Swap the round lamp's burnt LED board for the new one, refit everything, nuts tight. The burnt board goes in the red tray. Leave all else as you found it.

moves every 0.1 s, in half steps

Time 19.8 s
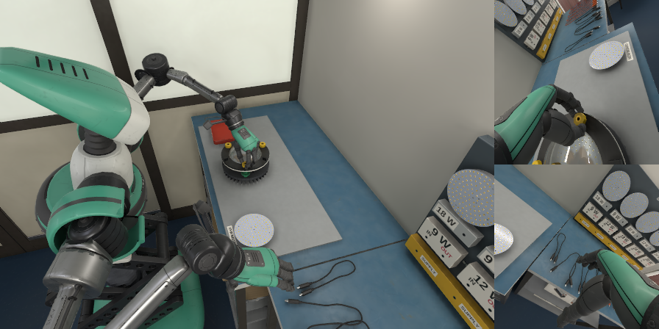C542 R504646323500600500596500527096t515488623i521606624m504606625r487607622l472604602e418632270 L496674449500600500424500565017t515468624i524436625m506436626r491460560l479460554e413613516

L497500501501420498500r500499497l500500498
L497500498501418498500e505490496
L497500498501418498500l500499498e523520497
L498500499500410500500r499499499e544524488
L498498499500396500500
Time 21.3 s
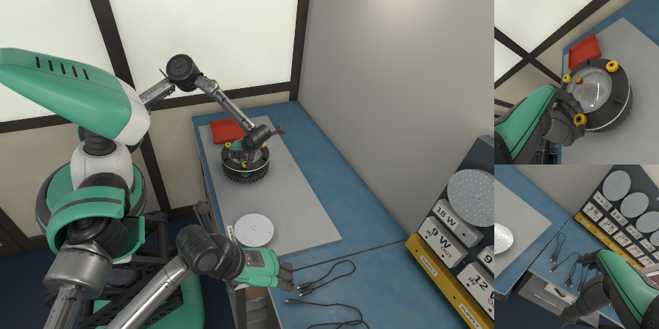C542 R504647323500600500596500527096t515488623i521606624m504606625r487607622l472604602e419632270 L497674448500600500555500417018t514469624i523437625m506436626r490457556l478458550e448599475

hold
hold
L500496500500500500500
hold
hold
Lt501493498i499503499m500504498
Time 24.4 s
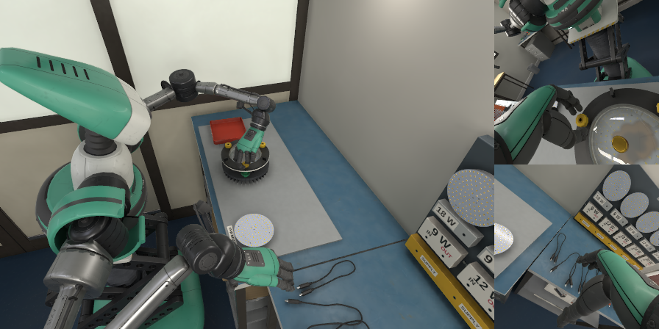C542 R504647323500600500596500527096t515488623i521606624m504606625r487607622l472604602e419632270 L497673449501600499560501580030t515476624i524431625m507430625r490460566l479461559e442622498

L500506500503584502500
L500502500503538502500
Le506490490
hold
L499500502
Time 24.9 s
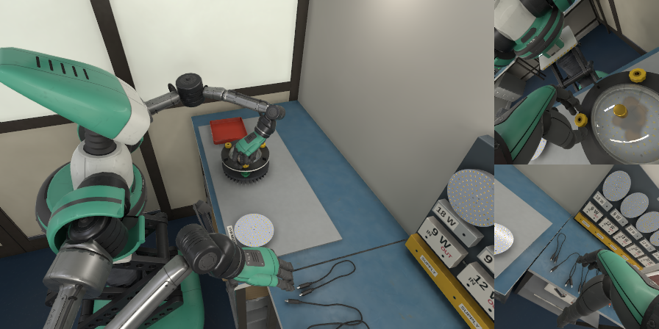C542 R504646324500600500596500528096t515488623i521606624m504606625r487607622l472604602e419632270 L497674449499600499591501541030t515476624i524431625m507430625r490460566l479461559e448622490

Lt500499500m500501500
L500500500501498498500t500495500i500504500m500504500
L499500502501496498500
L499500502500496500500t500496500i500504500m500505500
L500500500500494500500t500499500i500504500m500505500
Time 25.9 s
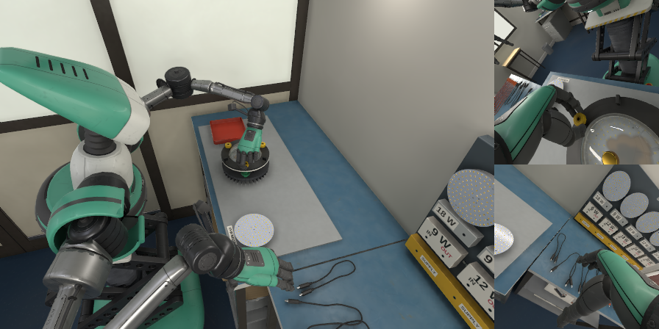C542 R504646324500600500596500528096t515488623i521606624m504606625r487607622l472604602e419632270 L497674449500600501527499596019t515469624i523436625m507435626r490460564l479461558e435622504

L496500502499380497500m499508497r500500497l501499497e408482562
L496500502499384497500t502489497r500500497
L497500501499392497500r500500497l500500498
Re500498500 L497500501498400499500r500500497l500500498e443458515
L497500501498410499500
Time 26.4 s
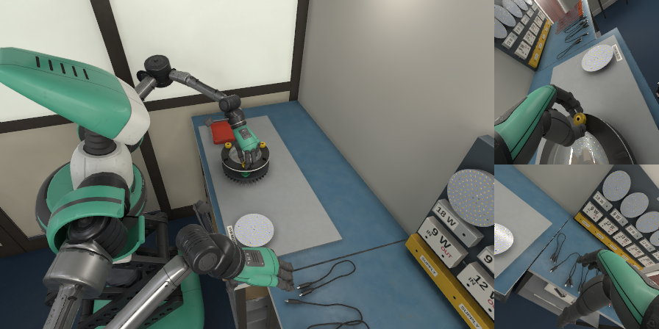C542 R504646323500600500596500527096t515488623i521606624m504606625r487607622l472604602e419632269 L496674449500600500434500575018t515469624i523436625m506435625r490460560l479460555e415615515

L497500501501416498500r500499497l500499498
L496500500501420498500e491476495
L496500500501420498500l500499498e505502499
L497500498500418500500r499499498l500499498e523516497
L498500499500410500500
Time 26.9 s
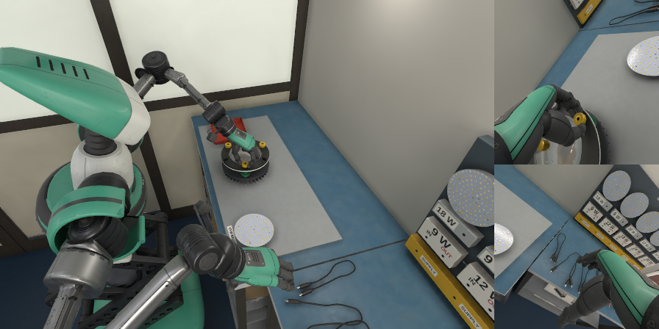C542 R505646324500600500596500528096t515488623i521606624m504606625r487607622l472604602e419632270 L496674449499600499400500509018t515469624i523436625m506435625r490459557l478459552e414611515

L498500499503398499500
L499498497503388499500r500498499e581464441
L499498497501382498500
L499498497503380499500e591480416
L502498497503380499500
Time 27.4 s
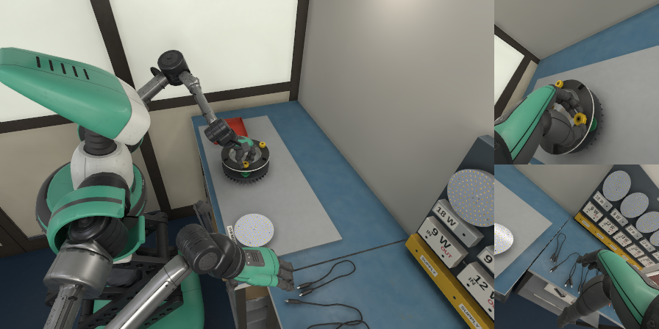C542 R504647324500600500596500527096t515488623i521606624m504606625r487607622l472604602e419632270 L496674448500600499443499418018t515469624i523436625m506436625r490457556l478459551e434605499

L501498498502382501500e570488411
L501500498502382501500e552468407
L500500500502380501500e538458404
L501498503501382498500t500490498m500506498e529480427
L501496503501404498500t500489497m500507497
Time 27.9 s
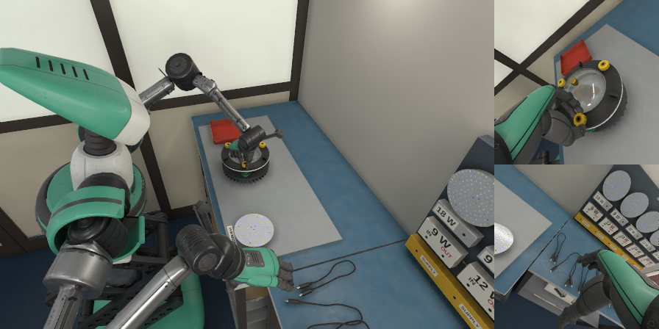C542 R504647323500600500596500528096t515488623i521606624m504606625r487607622l472604602e419632270 L497674448500600500546500411018t515469624i523436625m506436625r490457556l478459551e447599477

L499498502500450500500
hold
Lt501491498i500504499m500506498
Lt501492498i500503499m500505498
L500496500t500496499i500502500m500503499
Lt500499500i499500500m500501500
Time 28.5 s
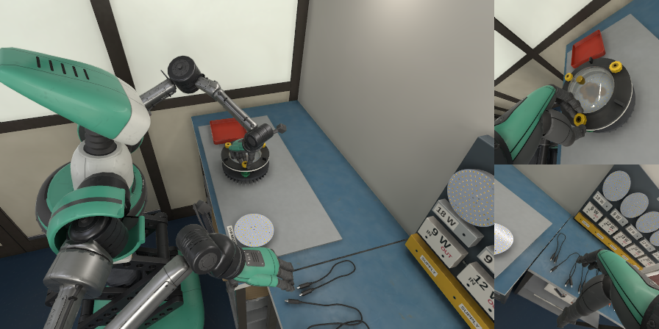C542 R504646323500600500596500528096t515488623i521606624m504606625r487607622l472604602e419632270 L497674448500600500557500418019t514470624i524436625m506435625r490457556l478459551e449601476

L499492502500522500500t500501500i499499500m500499500
L499490502500568500500t500501500i500499500e479474516
L500490500499604502500t500502500i500498500m500498500e466466531
L497494501499618502500t500502500i500497500m500497500e453464544
L497498501500618500500t500504500i500496500m500496500r500501502l500501502
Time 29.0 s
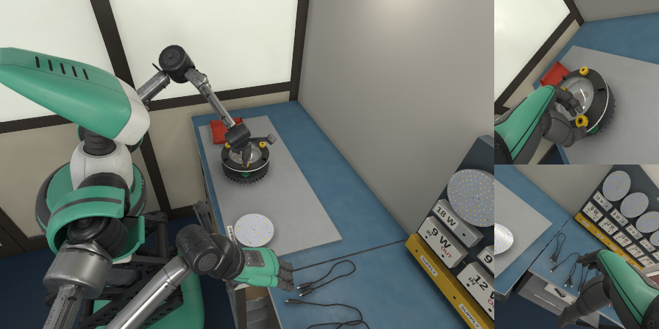C542 R504646323500600500596500528096t515488623i521606624m504606625r487607622l472604602e419632270 L497672448500600499494499400024t514473624i523434625m506433626r490457556l478459551e442595482

L499500502500618500500r500504503l501503503
L500500500499618502500r500501505l500502505e432502581
L498500499499618502500i500499500r500501504
L498498499500616500500r500499505l500500502e421528584
L499500502500612500500l501500502
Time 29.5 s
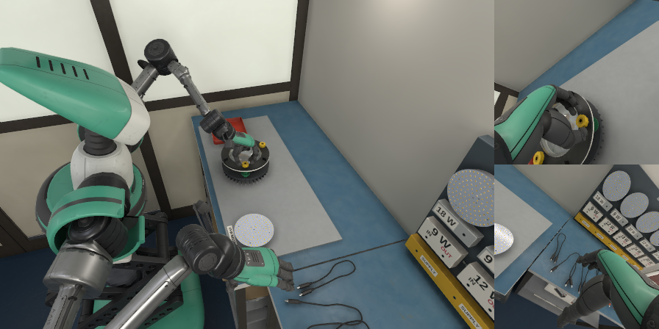C542 R504646324500600500596500528096t515488623i521606624m504606625r487607622l472604602e419632270 L496672448500600501404500471030t514476624i523431625m506430625r490459563l478461556e424597503

L499500502497606501500r500500503e431542562
L499502502497596501500t501500500r500500502l501500502
L501500503497586501500l500500502
L502500501497582501500r500501501e486546524
L502500501497580501500r500501501e500558521
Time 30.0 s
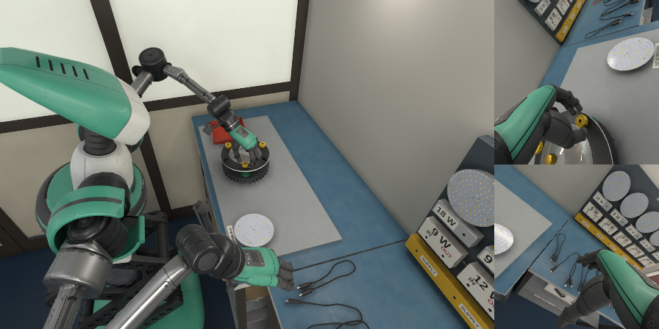C542 R504646323500600500596500528096t515488623i521606624m504606625r487607622l472604602e419632270 L496672448500600500415500553030t515476624i523430625m506430625r490460565l478461559e412608514

L501500503499580502500
L501502503499586502500
L502500501499594502500
L500500500499600502500
L501500498498608499500e575522463
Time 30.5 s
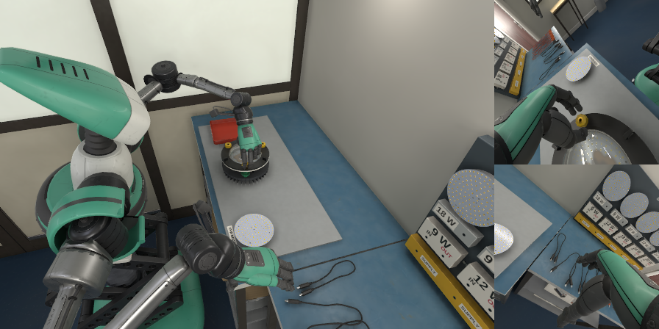C542 R504646324500600500596500527096t515488623i521606624m504606625r487607622l472604602e419632270 L496672449500600500484499599030t515476624i523430625m506430625r490460566l478461559e421620513

L501500498498616499500
L500502500500618500500e588510436
L500508500501620503500
L500508500502620501500e582504418
L500508500502612501500e562498425
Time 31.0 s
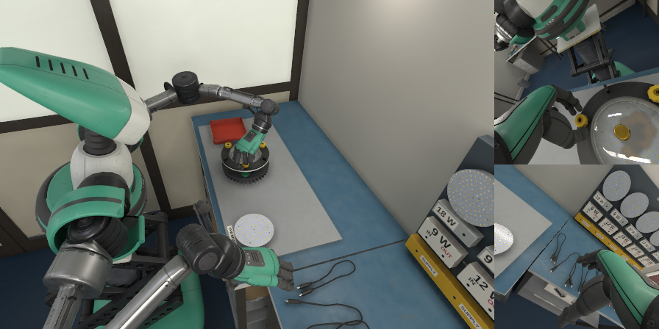C542 R504647324500600500596500527096t515488623i521606624m504606625r487607622l472604602e418632270 L496673448500600499574501568030t515476624i523430625m506430625r490460566l478461559e443623497

L502502501503570499500
L501500503504526500500
L498500503
hold
Lt500497500i500503500m500503500
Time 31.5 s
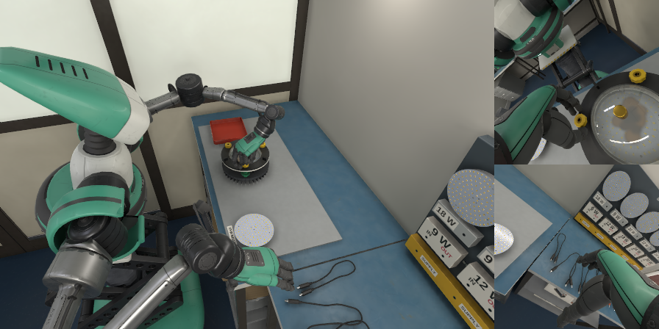C542 R504646324500600500596500528096t515488623i521606624m504606625r487607622l472604602e418632270 L496674449500600500591500542030t515476624i523430625m506430625r490460566l478461559e447623490

L500500500500498500500t500495500i500505500m500505500
L499500502500496500500i500505500m500505500
L499498502500494500500t500495500i500505500m500505500
L500498500500488500500t500501500i500505500m500505500
L501500503501448498500t500501500i500505500m500506500
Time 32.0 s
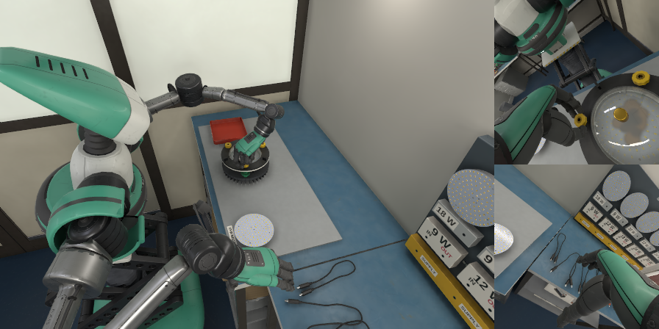C542 R504646323500600500596500527096t515488623i521606624m504606625r487607622l472604602e418632270 L496674449500600500589500546020t515472625i524437626m506436626r490460566l478461559e447623491

L500500504501406498500t500495499i500502499m500502499e449500563
L499500506499386497500t501489497i499504498m500504497r500499498l501499499
L499502506498380499500t502485496i499506498m500506497r500500497l501500497e419492575
L498500503498380499500t502486496i499507498m500508496l501500497
L496500502501382498500t502488497i499508498r500500497l501500497
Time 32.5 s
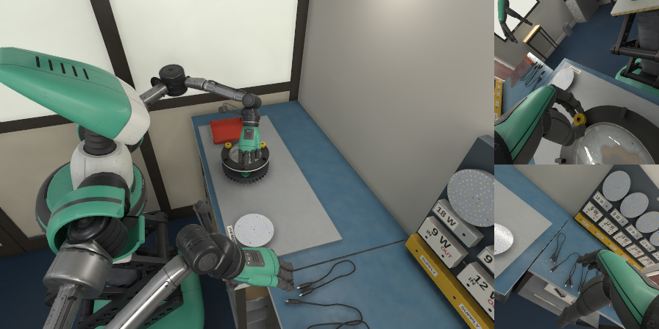C542 R504646323500600500596500527096t515488623i521606624m504606625r487607622l472604602e418632270 L496674449500600501510499600017t515469624i524437626m506436626r490460563l479461557e428621509

L496500502501386498500r500500497e416476544
L496500502499392497500m500509497r500500497l500500498
L495500501499402497500r500500497l500500498e443458515
L495500501498414499500
L496500500500420500500r500499497l500499498
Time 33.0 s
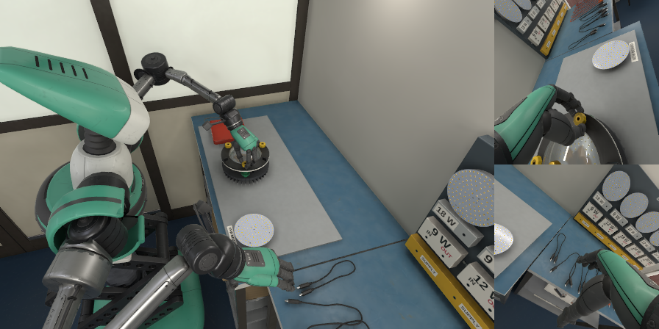C542 R504646323500600500596500527096t515488623i521606624m504606625r487607622l472604602e418632269 L496674449500600500421500561017t515468624i525437626m506435626r491460559l479461553e412613516

L496502500501420498500e497478494
L496502500501418498500e512504495
L497500498501416498500i498509497r499499499l500499499e531524495
L497500498502404501500
L497500498502390501500
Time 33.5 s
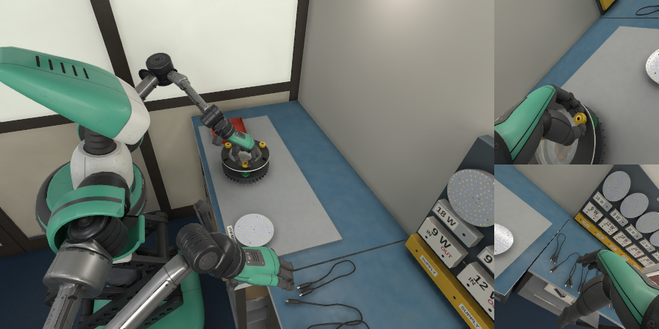C542 R504646324500600500596500528096t515488623i521606624m504606625r487607622l472604602e418632270 L496674448499600499401499484017t515468624i525436626m506435626r490458557l478459552e418612513

L499500497503382499500r500499499l500499499
L499498497503380499500e591470423
L499498497503382499500e585470413
L499498497503382499500e576476410
L501498498503380499500e559460403
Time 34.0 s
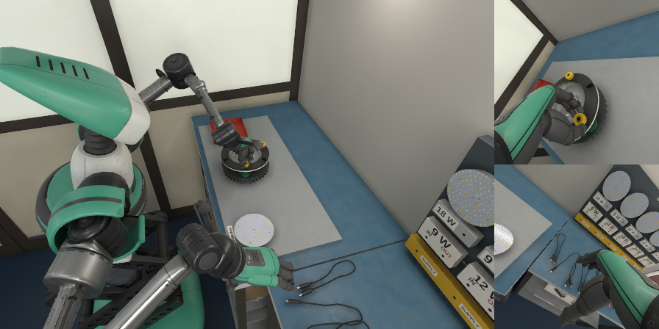C542 R505646324500600500596500528096t515488623i521606624m504606625r487607622l472604602e419632270 L496674448500600499470499405017t516469624i524437625m506436626r490458556l478458551e439606494

L501500498502380501500e545452399
L500498500502382501500e534464411
L501496503502386501500e527488435
L501498503500422500500
L499498502500468500500
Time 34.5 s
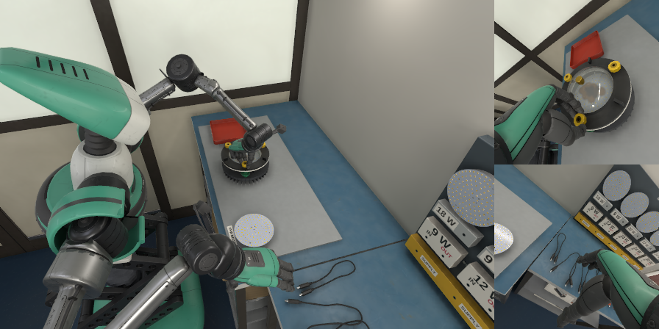C542 R504647323500600500596500528096t515488623i521606624m504606625r487607622l472604602e419632270 L497674448500600500556500417017t515470624i524438625m506437626r490458556l478458551e448599475

hold
hold
L500496500t501488497i499506499m500506498r500499500
L500494500500508500500t500495499i499502499m500502499
L500490500500550500500t500501500i500500499m500500499r500501500e483478509
L499488502500594500500t500501500i500499500m500499500r500501500e468464523
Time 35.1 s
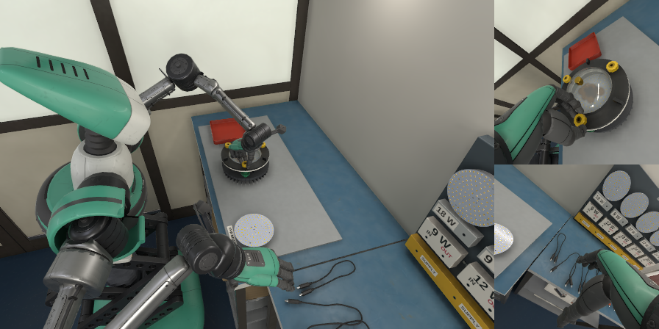C542 R505647324500600500596500527096t515488623i521606624m504606625r487607622l472604602e419632270 L497673448500600500544500410019t515471625i524437625m506436626r490457556l478458551e447598476

L499490502500614500500t500502500i500498500m500499500e458464540
L497494501500618500500t500502500i500497500m500498500e450472554
L497500501500618500500t500504500i500495500m500495500
L500502500499618502500t500504500i500495500m500495500r500502503l500501501e436498578
L500500500499618502500r500501506l501502505
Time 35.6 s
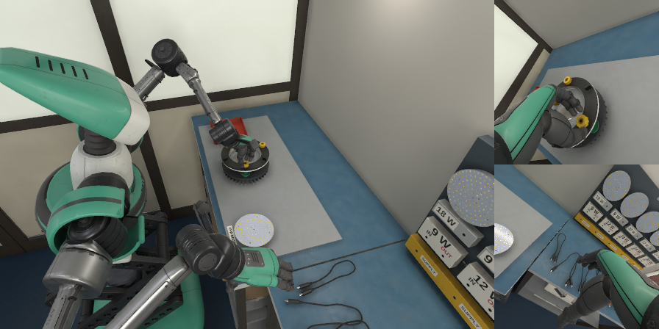C542 R504646323500600500596500528096t515488623i521606624m504606625r487607622l472604602e419632270 L497672448500600500440500420029t515475625i524432625m506431626r490459557l478458551e433592491

L497500501500618500500r500501505l500502504e422524586
L497500501500614500500l501501506
L499500502499610502500r500500502l500501504e430542568
L502502501497598501500r500500502l501501504
L502500501497586501500r500500502l500500502
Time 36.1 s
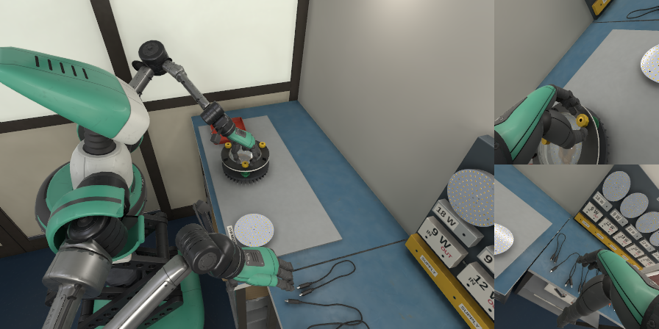C542 R504646324500600500596500528096t515488623i521606624m504606625r487607622l472604602e418632270 L496672448500600501401500510031t515476625i524431625m506430626r490460563l479461558e415601510

L502500501497580501500r500500502
L500500500497580501500r500500502e492560525
L499502502499582502500r500500502
L501502503499582502500
L502498501497588501500
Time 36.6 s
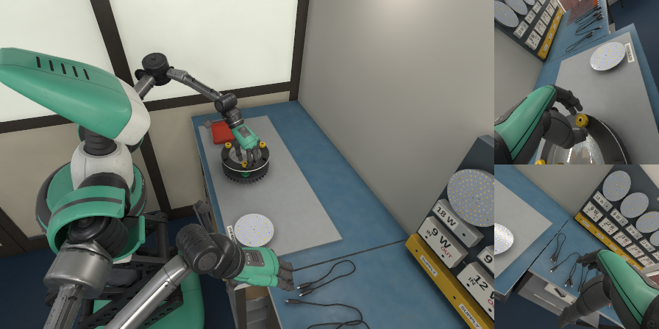C542 R504646324500600500596500527096t515488623i521606624m504606625r487607622l472604602e419632270 L496672449500600501434499575031t515476625i524431625m506430626r490460566l479461560e414614515

L500500500499596502500
L500500500500604500500e568526470
L500500500500612500500
L500502500499618502500e587514442
L500506500499620502500
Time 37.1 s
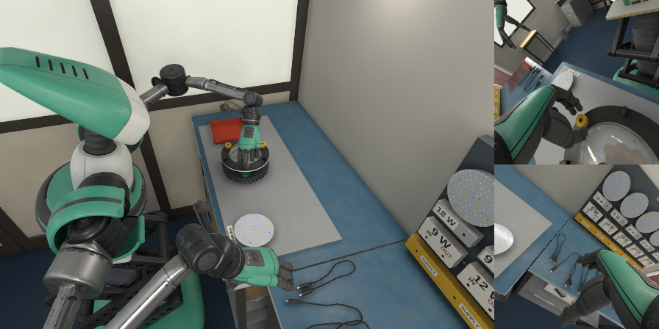C542 R504646324500600500596500528096t515488623i521606624m504606625r487607622l472604602e419632270 L496672449500600500515500599031t515476624i524430625m506430626r490460566l479461560e432621507

L503508499500620500500e582506423
L500508500502620501500e572500420
L500504500503594502500e549496436
L500502500503546502500
L499500502503512499500
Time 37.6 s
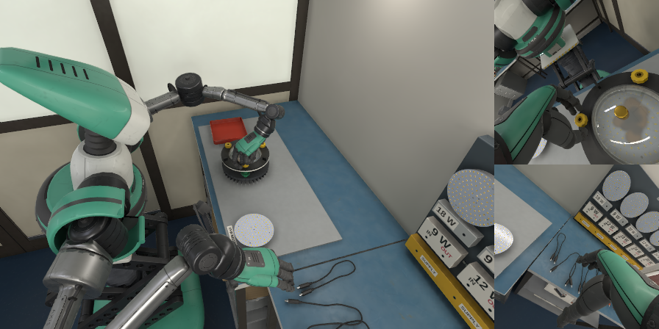C542 R504647323500600500596500527096t515488623i521606624m504606625r487607622l472604602e419632270 L496673448499600499591501542031t515476625i524430625m506430626r490460566l479461560e447622491

hold
hold
L500502500t500495500i499504501m500506500
L499502502500496500500
L499500502500494500500t500495500i500505500m500506500
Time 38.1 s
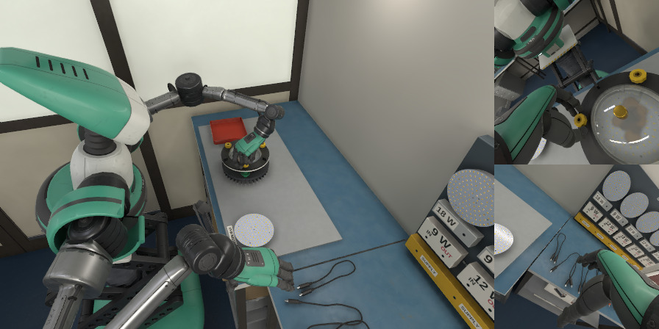C542 R504646323500600500596500527096t515488623i521606624m504606625r487607622l472604602e418632270 L496674449500600500590500543024t515473625i524433626m506434626r490460566l479461560e447622491

L499500502500486500500t500495500i500507500m500506500
L501500503501448498500t500500499i500507499m500501499
L501500503501406498500i500507500m500501499e450500561
L500500504500386500500t501494499i499503499m500505498
L497500505498382499500t501489498i499505498m500508498r500500498l500500498e416492576
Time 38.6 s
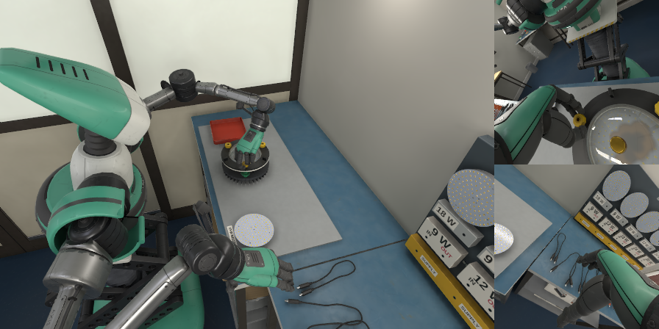C542 R504646323500600500596500528096t515488623i521606624m504606625r487607622l472604602e419632270 L496674449500600501551499586019t515472624i524439626m507435626r490460566l479461560e438622502

L498500503499380497500t501484496i498507496m499511496r500500497l501500497
L498500503501380498500t502486496i498509497e408482558
L498500503498386499500r500500497l501499497
L498500503499392497500r500500497e429466530
L496500502499402497500l500500498e447454511
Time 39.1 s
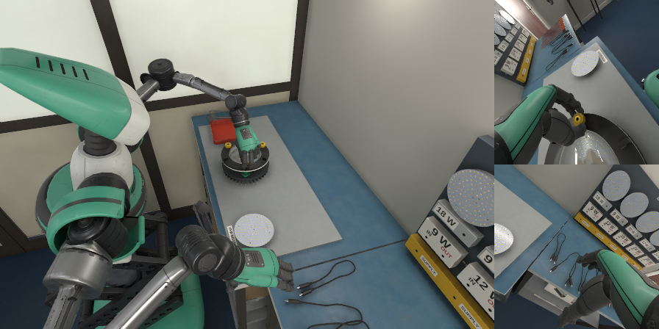C542 R504646323500600500596500527096t515488623i521606624m504606625r487607622l472604602e418632269 L496674449499600501450499587017t515468624i524438626m506435626r490460561l479460555e416617515

L496500502499414497500t501488497r500500497l500500498
L496500502500418500500
L496500502500418500500m500512496r500499497l500499498e498488496
L496500502501416498500e512514500
L496500502501414498500e530516492
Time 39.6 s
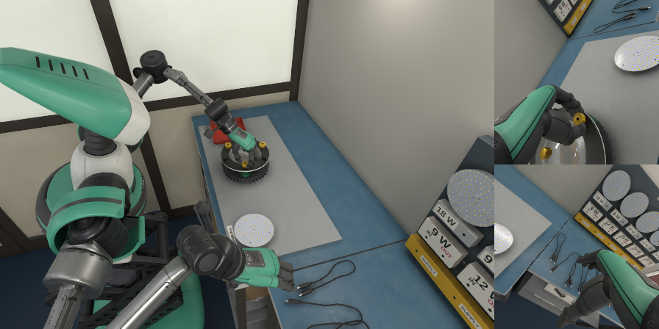C542 R505647323500600500596500527096t515488623i521606624m504606625r487607622l472604602e419632270 L496674448500600499404500527017t515468624i524437626m506435627r491459558l479459552e413611515

L497500501503404499500t500489496m500512495r499499499l500499498
L497500501503392499500e572466452
L498500499503384499500
L498498499503382499500t498488497r500499499e592474422
L498498499502380501500e585480418
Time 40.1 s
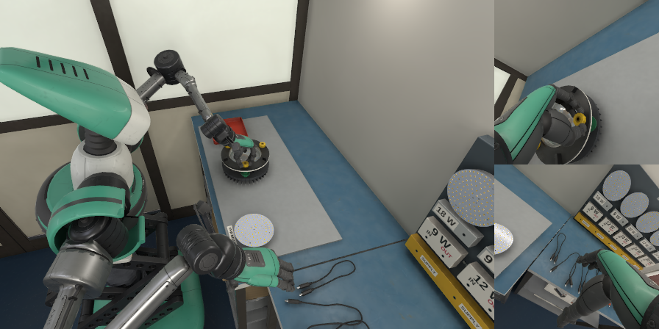C542 R505647323500600500596500527096t515488623i521606624m504606625r487607622l472604602e419632270 L496674448500600499418500443017t516469624i524437626m506436626r490458557l478458551e431606502

L498498499502380501500
L497498498502380501500e560474410
L497500501502382501500e544458405
L497498501503380499500e533464412
L496494502503384499500
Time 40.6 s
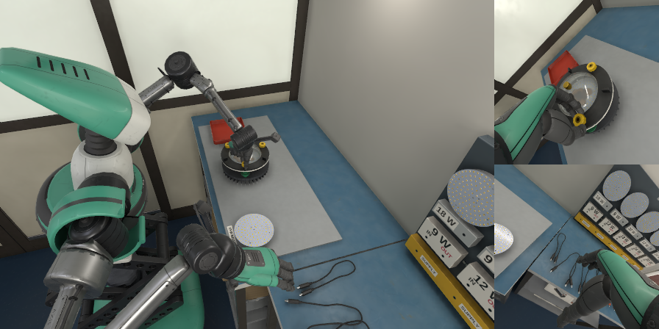C542 R505647324500600500596500528096t515488623i521606624m504606625r487607622l472604602e419632270 L497674448500600499513499401017t515470624i524439626m506436626r490458556l478458551e446599479

L497494501502422501500
L497496501499468502500
Lt500485495i499507497r500499500
hold
Lt500487496i499505498m500508497
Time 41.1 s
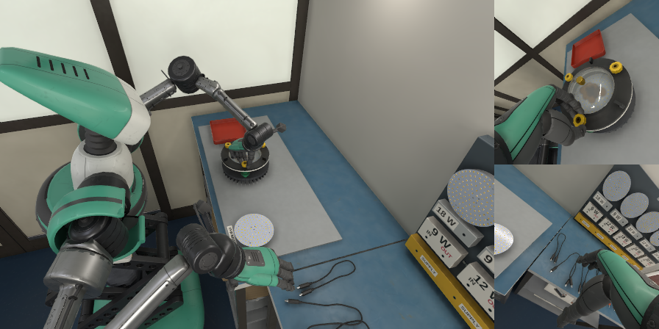C542 R504646324500600500596500528096t515488623i521606624m504606625r487607622l472604602e419632270 L497674449500600499557499418017t514470625i524439625m506437626r490457556l478458551e448602477

Lt500495499i499502500m500503499
L498498499500504500500t500501500i499500500m500500499r500501500
L498494499500540500500t500501500i500499500m500499500e490480501
L497488501500586500500t500502500i500499500m500499500
L497488501500612500500t500502500i500498500m500498500
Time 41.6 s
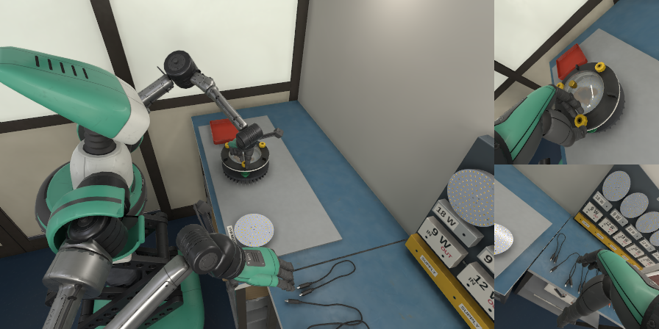C542 R504646323500600500596500528096t515488623i521606624m504606625r487607622l472604602e418632270 L496672448500600499519499402022t515473625i524437626m507435626r490458556l478458551e446598478

L499494502502618501500t500504500i500495500m500496500e452472551
L502498501500620500500t500505500i500493500m500495500r500501502l500501501
L500498500500620500500t500503500i500495500r500502506l500502505e436494574
L498498499500618500500m500499499r500501505l500502504
L497500501499618502500l501501506e421520584
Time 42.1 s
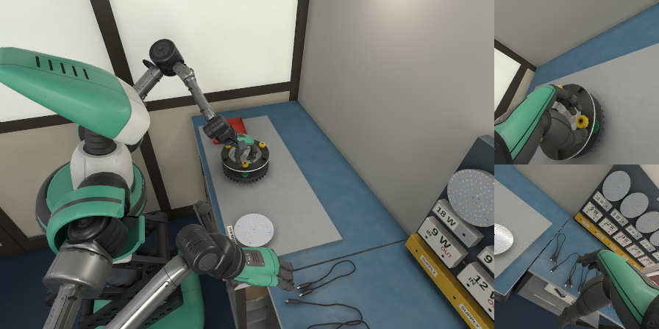C542 R504646323500600500596500528096t515488623i521606624m504606625r487607622l472604602e419632270 L496672448500600500420500440032t515477625i524430626m507430626r490459561l478460555e430595496

L499500502499614502500r500500502
L499500502499610502500r500500502l501500504e426542571
L499500502498602499500t500499500r500500502l500500502
L501500503498590499500r500500502
L501502503497582501500r500500502
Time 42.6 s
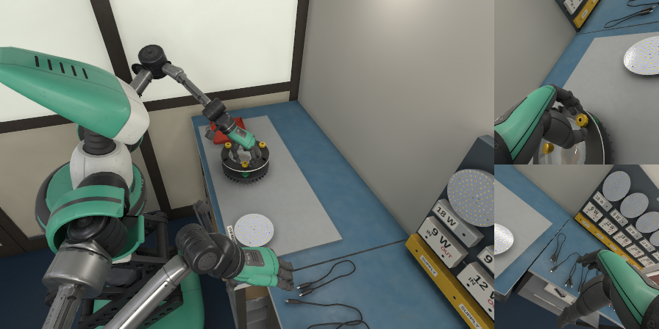C542 R504646324500600500596500528096t515488623i521606624m504606625r487607622l472604602e418632270 L496672448500600501403500523031t515476625i524430626m507430625r490459564l479461559e413605513

L503500502497582501500e491546520
L503500502499582502500r500500501e504554516
L502500501499582502500
L500502500499588502500
L500500500499596502500
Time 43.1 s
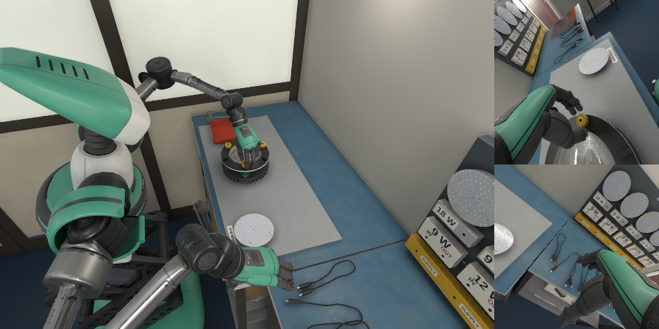C542 R504646324500600500596500527096t515488623i521606624m504606625r487607622l472604602e419632270 L496672449500600501455499589031t515476625i524430626m507430625r490460566l479461559e416617515

L500500500499602502500e565528473
L500500500497610501500
L500500500500618500500e586512444
L500504500500620500500
L500506500502620501500e585504422
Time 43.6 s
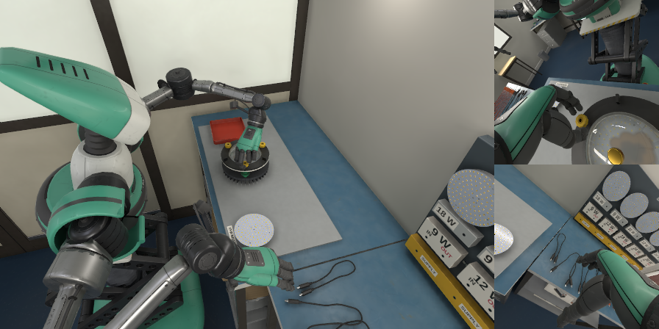C542 R504646324500600500596500527096t515488623i521606624m504606625r487607622l472604602e419632270 L496672449501600499555500584030t515476625i524430626m507430625r490460566l479461559e436622504

L500508500502620501500
L500504500502598501500e554498435
L502504501503550502500
L501500503504514500500
hold
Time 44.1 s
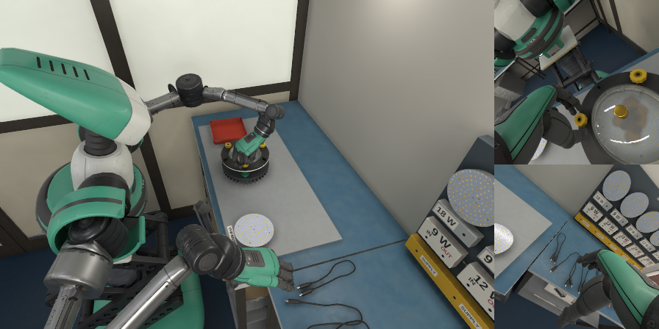C542 R504647323500600500596500527096t515488623i521606624m504606625r487607622l472604602e419632270 L496673448500600500591500542030t515476625i524430626m507430625r490460566l479461559e447623491

hold
L500500500500500500500
Lt500497500i500504500m500502500
L500500500500498500500t500495500i500507500m500505500
L499500502500496500500t500494500i500507500
L499500502500496500500t500495500i499507499m500505500
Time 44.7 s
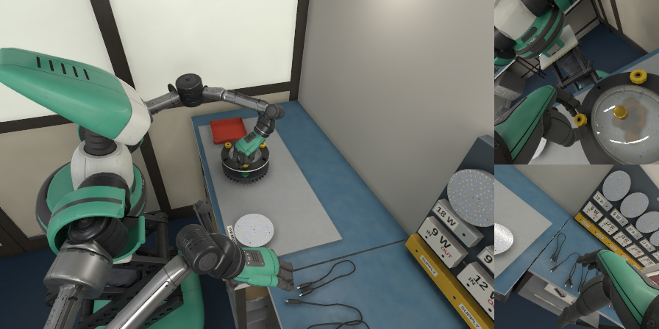C542 R504646323500600500596500528096t515488623i521606624m504606625r487607622l472604602e419632270 L496673449500600500590500543022t515472625i524436626m507434625r490460566l479461559e447623491

L500500500500490500500t501500500i499502499m500505500
L500500500501452498500m500505500
L501500503501410498500t501493498i499505499m500501499e452498558
L499500506500388500500t500487496i499508498m499502498r500500498l500500498
L499500506498380499500t501483495i499510497m499505497r500500497e415492578
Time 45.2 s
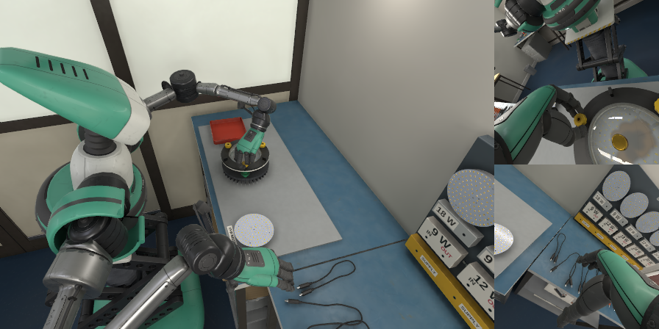C542 R504646323500600500596500528096t515488623i521606624m504606625r487607622l472604602e418632270 L496673449500600501563499578020t515471624i524436626m507436626r490460566l479461559e438623501

L498502503499380497500t502485496i499510497m499507497l501500497
L496500502501380498500m500508497r500500497
L496500502499386497500r500500497l501499498e415480546
L497500501499392497500l500500498
Re498500499 L497500501498402499500r500500497l500500498e445458514
